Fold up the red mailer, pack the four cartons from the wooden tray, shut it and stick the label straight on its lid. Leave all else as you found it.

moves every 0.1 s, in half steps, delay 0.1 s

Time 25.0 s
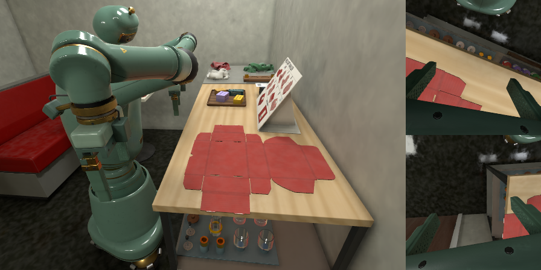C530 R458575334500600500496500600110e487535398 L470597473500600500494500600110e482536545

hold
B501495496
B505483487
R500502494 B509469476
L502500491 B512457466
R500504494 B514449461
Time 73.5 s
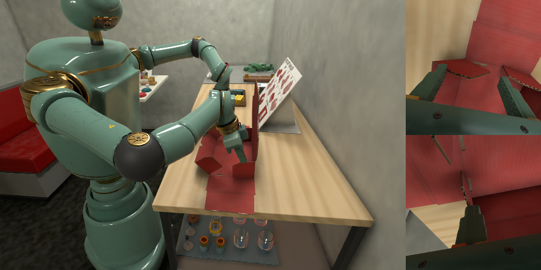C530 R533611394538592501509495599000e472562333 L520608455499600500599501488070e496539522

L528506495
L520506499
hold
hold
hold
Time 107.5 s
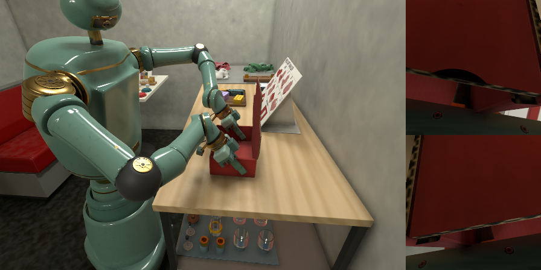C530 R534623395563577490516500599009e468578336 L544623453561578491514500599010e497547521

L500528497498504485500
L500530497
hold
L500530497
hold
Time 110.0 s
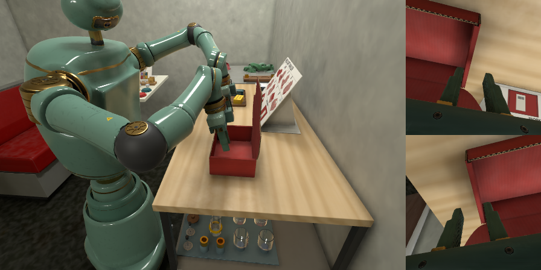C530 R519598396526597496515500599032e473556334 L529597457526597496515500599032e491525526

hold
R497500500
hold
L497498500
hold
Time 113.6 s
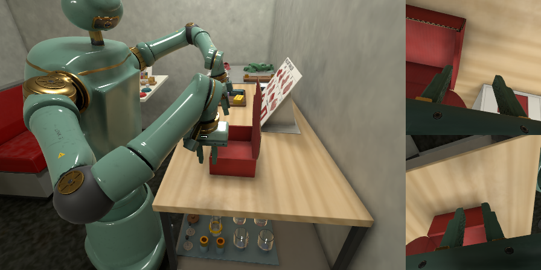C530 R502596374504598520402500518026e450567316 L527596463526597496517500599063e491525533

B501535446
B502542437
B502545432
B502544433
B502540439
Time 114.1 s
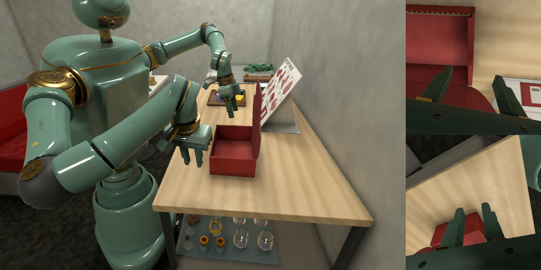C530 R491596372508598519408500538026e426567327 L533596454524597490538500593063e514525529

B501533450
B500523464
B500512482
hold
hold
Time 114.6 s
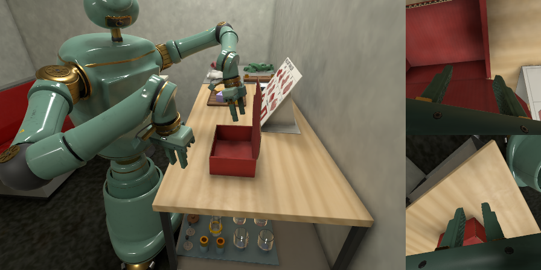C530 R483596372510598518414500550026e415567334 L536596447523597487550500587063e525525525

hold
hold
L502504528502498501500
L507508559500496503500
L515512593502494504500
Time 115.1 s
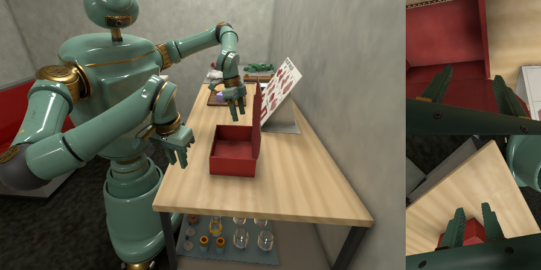C530 R483596372510598518413500550026e415567334 L537597451522597488549500587063e524527531

L518516616503494505500
L521516628502492507500
L525516629502492507500
L530514630505492507500
L531510631505492507500
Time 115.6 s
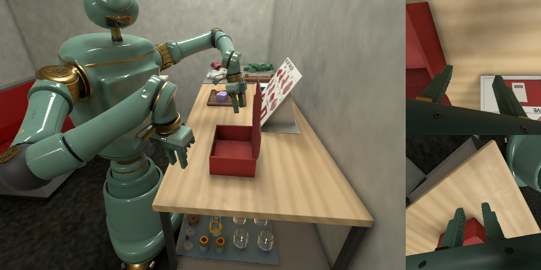C530 R483596372510598518413500550026e415567334 L543601483518598490543501590063e513536560

L533508632505492507500
L534508631505492507500
L534508631505490507500
L531506631505490507500
L530504633506492505500
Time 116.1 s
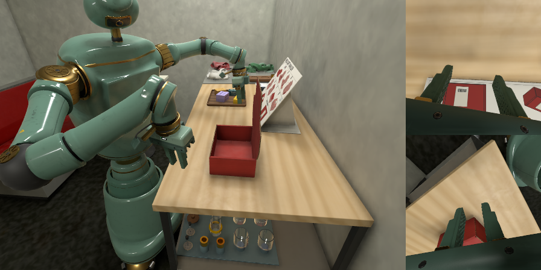C530 R483596372510598518413500550026e415567334 L551603517512599493536502593063e496547578

L529504634506492505500
L523504635505492507500e456526523
L519504636505492507500e463530518
L516504636505492507500
L510504637506492505500
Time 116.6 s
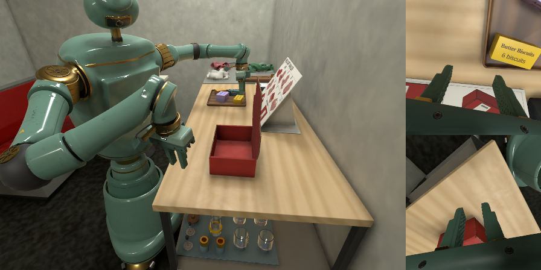C530 R483596372510598518413500550026e415567334 L556605553507600496530502595063e485554584

L505504637506492505500
L499506638505492504500
L495506634503492505500e493506502
L490506627503494505500e501506498
L491504604505494504500e505502497
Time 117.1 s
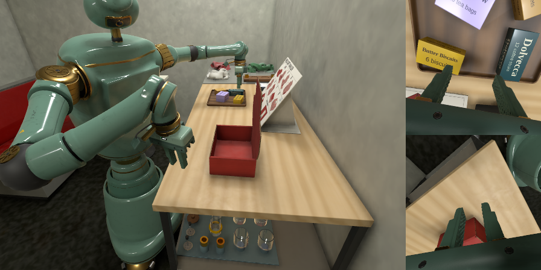C530 R483596372510598518413500550026e415567334 L556606588502600498523502597063e482556585

L492502576
L496500541504498501500
hold
hold
hold
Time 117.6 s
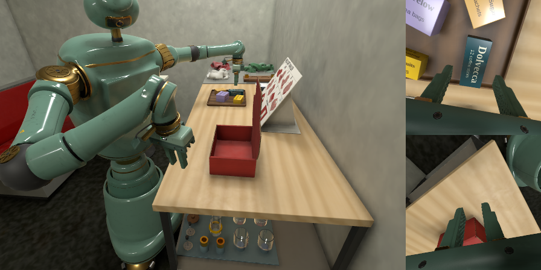C530 R483596372510598518413500550026e415567334 L554607602500600500521500598063e483556585

hold
hold
L503496500
hold
hold
hold
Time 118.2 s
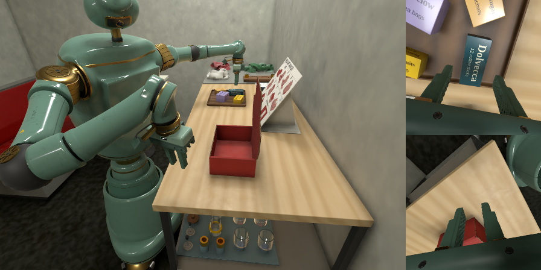C530 R483596372510598518413500550026e415567334 L555607601500600500521500598063e484555585

L499520502500498500500
L499540502500496500500
L499550502
L500552500500498500500
L499548502
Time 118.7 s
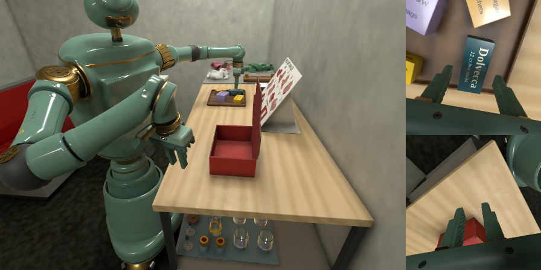C530 R483596372510598518413500550026e415567334 L555615602500600500519500598063e484555584

L499540502498498499477
L499524502e503492500
hold
hold
hold
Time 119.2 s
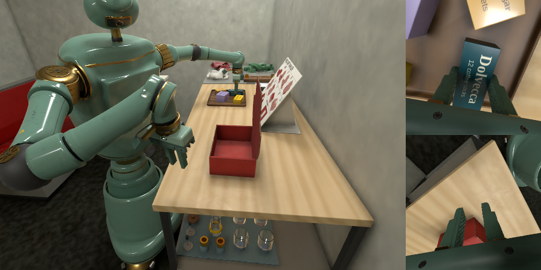C530 R483596372510598518413500550026e415567334 L555622602500600500517500598044e485554584

hold
L500472500500500500490
L500442500
L500418500
L501406496502502501500
L502412473502508501500
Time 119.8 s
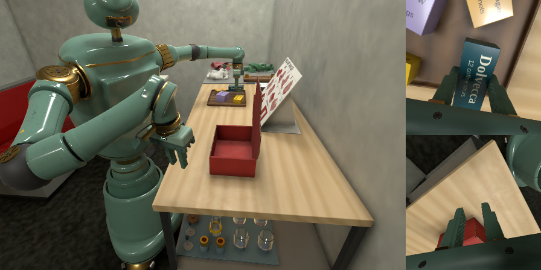C530 R483596372510598518413500550026e415567334 L555612602500600499518501598044e484554585

L502428443500514500500
L501458408500524500500
L502484379499534502500e504504495
L495498366499538502500
L490500363499540502500
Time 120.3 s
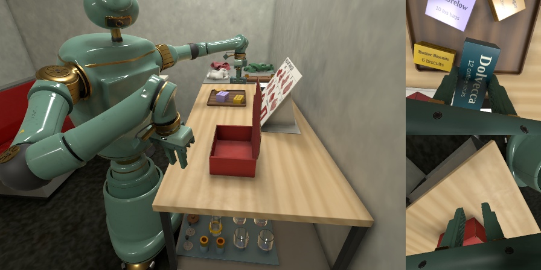C530 R483596372510598518414500550026e415567334 L556597580500600500538499593044e484553585

L480500365499542502500
L474500366497542500500
L469502366497542500500
L463504366499542502500
L457504370499544502500
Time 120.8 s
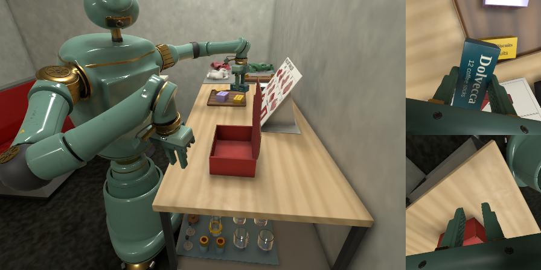C530 R483596372510598518413500550026e415567334 L551598545501600501569499572044e489550582

L453502371497544503500
L450500371496544502500
Re502500501 L449500373497544500500e555468455
L448500374499544502500
L451496374499544502500
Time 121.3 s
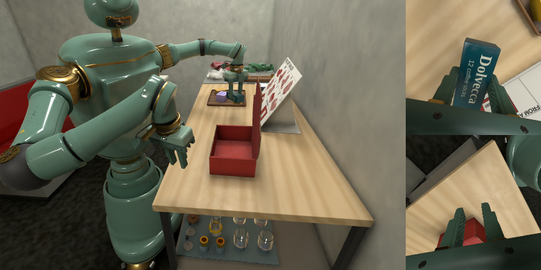C530 R483596372510598518413500550026e415567334 L540599514500600500590500543044e500545575

L449496373499546502500
L453492374497546500500
L458490375497544500500
L463490382498540499500
L471490403498534499500
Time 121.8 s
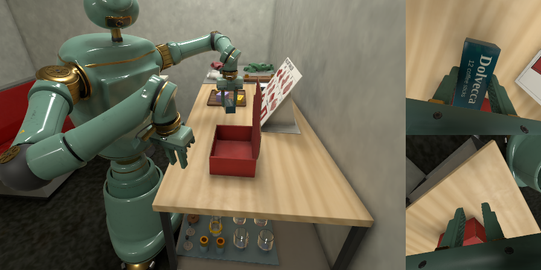C530 R483596372510598518413500550026e415567334 L528598477500600501600500501044e521534546

L478492431497524500500e521484433
L489494464499512502500
L496496489
hold
hold
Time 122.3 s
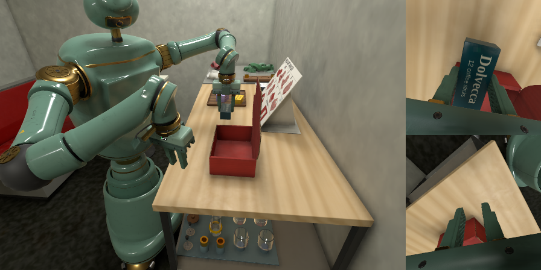C530 R483596372510598518413500550026e415567334 L524597465500600500599500486044e524532537

hold
hold
L497500500
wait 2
L499498502
hold
L498498496
L497500473
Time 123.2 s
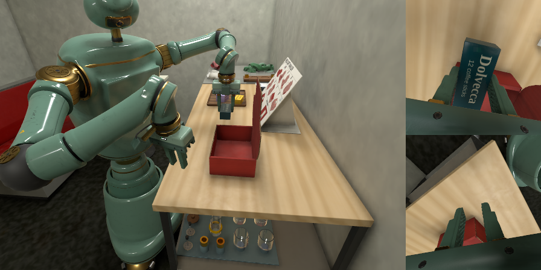C530 R483596372510598518413500550026e415567334 L524597465500600500599500486044e524532537

L495502445
L493504420498502499500
L491504407
L489504400498500499500
L491502399
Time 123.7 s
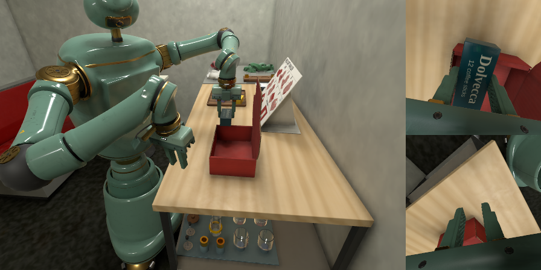C530 R483596372510598518413500550026e415567334 L523598446500600501599500486044e527531515

L491504399
L489506403
L491514413
L494526428
L496544456
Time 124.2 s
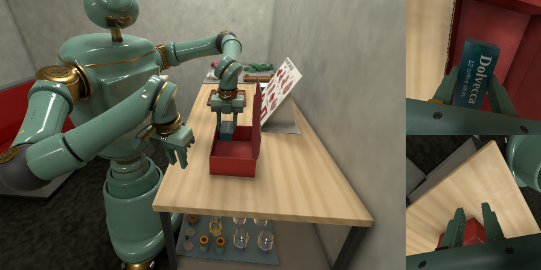C530 R483596372510598518413500550026e415567334 L521600423499600501599501486044e526533495

L498558485
L498566499
L499564502498500499500
L499552502
L499540502
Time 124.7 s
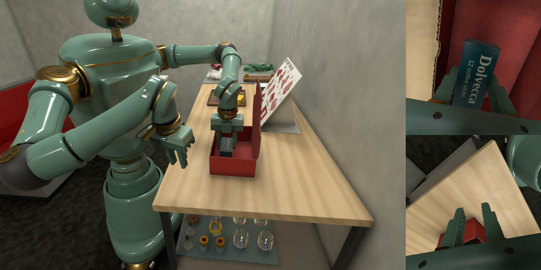C530 R483596372510598518413500550026e415567334 L520616417500600500599500486044e525545488

L499530502
L499526502500500500515
L499514502500500500509
hold
hold
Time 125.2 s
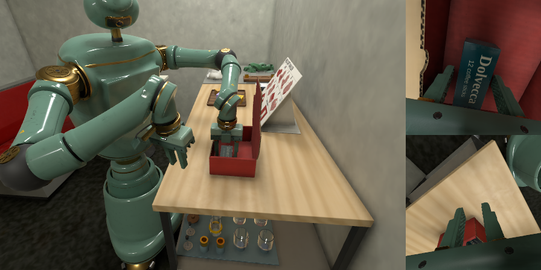C530 R483596372510598518413500550026e415567334 L520623418500600500599500486053e525549488

L500500500
hold
hold
hold
L499468502
L500438500
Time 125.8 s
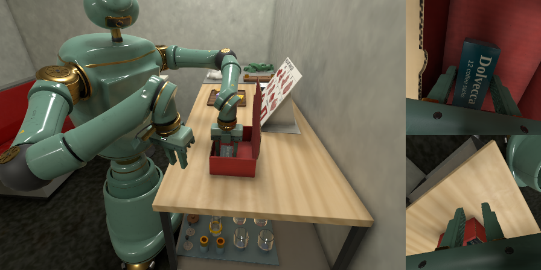C530 R483596372510598518413500550026e415567334 L520623418500600500599500486053e525547488

L502416501
L502410510500500500510e498434514
L508420542e506438545
L515438580500500500513e515458583
L522460612e517472611
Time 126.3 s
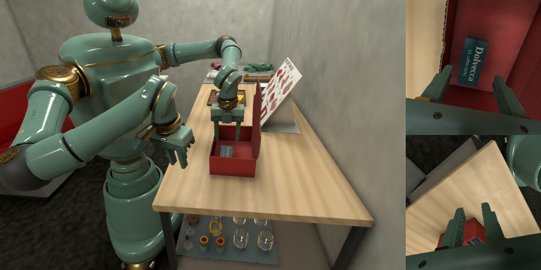C530 R483596372510598518413500550026e415567334 L521603421501600499599499486063e525535493

L525472629502500501500e511482624
L520482635502504501500e503498633
L516490636502508501500e492504637
L515498638503510503500e480512634
L512504638503512503500
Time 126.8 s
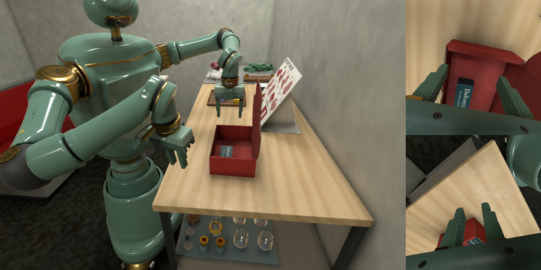C530 R483596372510598518413500550026e415567334 L527596457501600499598499482076e525532534

L506508638503512500500
L505512640503512500500
L505514637502512501500
L505516637502512501500
L502518637503510500500
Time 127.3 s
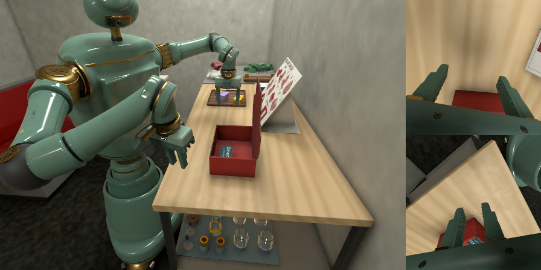C530 R483596372510598518413500550026e415567335 L529599494500600498596499471076e507542568

L502518637503510500500
L502516637503512500500
L502516637503512500500e391546561
L502514637503510500500e398544546
L503512639502510501500e403542535
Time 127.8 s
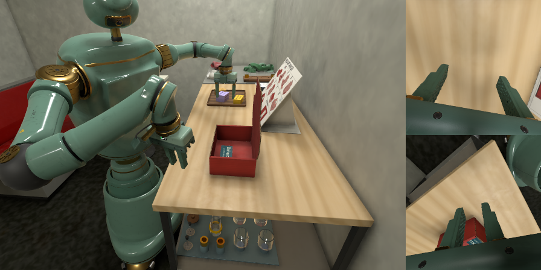C530 R483596372510598518413500550026e415567334 L529603530501600499592499462076e479554587

L505508640503510503500e415536524
L505506640503510500500e430532513
L505504637503508500500e442526508
L504500632503508500500e456520504
L504498607503506500500e476518500
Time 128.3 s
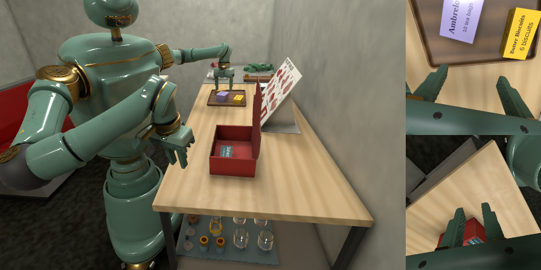C530 R483596372510598518413500550026e415567334 L530605566500600499589499454076e461562590

L504498578503504500500
L501500544
hold
hold
hold
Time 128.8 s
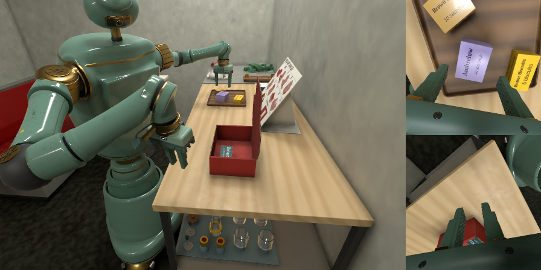C530 R483596372510598518413500550026e415567335 L530604580500600499587499451076e459564590

hold
hold
L500500500
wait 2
L500498500
hold
L500502500
L499520502
L497538500
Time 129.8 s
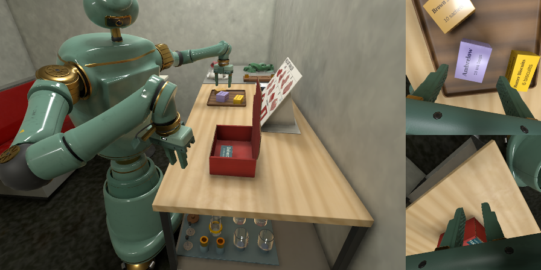C530 R483596372510598518413500550026e415567335 L531605580500600500587500451076e459564590

L496550499e494526495
L497552497e492530493
L498548499e498526493
L497542500500500500478
L498524499
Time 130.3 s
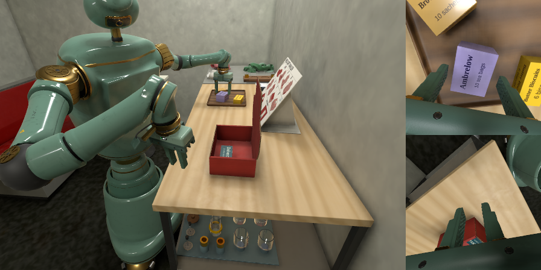C530 R483596372510598518413500550026e415567334 L530618580500600500588500452076e458570589

L500508500
hold
hold
L500502500500500500496
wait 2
L500474500500500500490
L502442501e505474507
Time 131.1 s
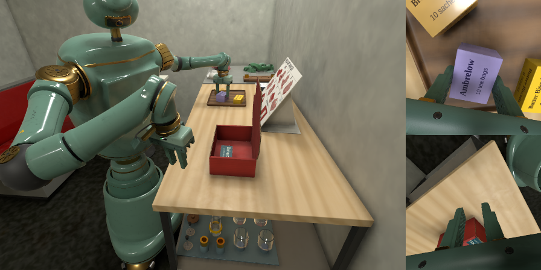C530 R483596372510598518413500550026e415567334 L530619579500600500588500452057e458569589

L499414502e506466508
L498404496e512460508
L498416469500498500500
L497438434502496501500
L493470398500494503500
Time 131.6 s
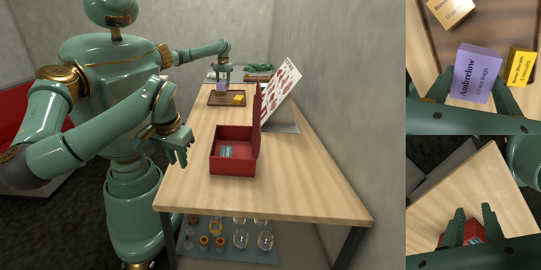C530 R483596372510598518413500550026e415567335 L530599575501600500588499453056e461559591

L493494374499492502500e544476496
L494504362497490500500e556482491
L494504359497490500500e571478483
L494500359497490500500e583474475
L495498360498490499500
